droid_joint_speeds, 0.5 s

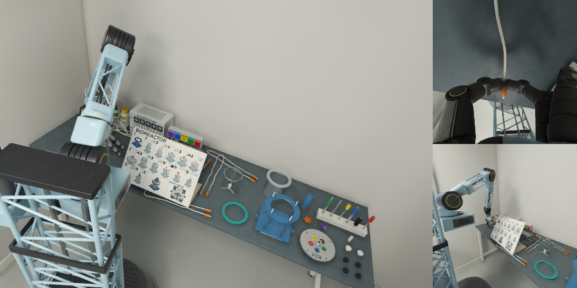R joints -5 55 26 116 116 -31 -15, 565 212 859, 0 -13 -99, 12 -98 13, 0, tips 0 -14 159, 30 114 166, 0 8 160, -30 109 168. Torso joints 648. Base. Camera -588 -432 2015, 78 1 -62, 15 -97 17

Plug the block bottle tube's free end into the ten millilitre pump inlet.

[-0.19, 0.02, -0.21, -0.25, 0.37, -0.45, 0.72, 1.00, 0.000, 0.005, -0.003, 0.000, 0.002, -0.002, 0.000, -0.006, -0.004, 0.000, 0.005, -0.003, 0.001, 0.000, 0.000, 0.000]
